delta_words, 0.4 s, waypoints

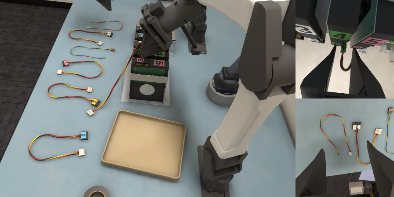R -87 502 887, 4 100 -3, -3 -3 -100, 75. L 33 456 567, -76 65 3, -5 -1 -100, 30. Camera 620, 7 75 66, 100 -9 0

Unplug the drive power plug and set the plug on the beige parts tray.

L away 3 tipaway 1 close 30
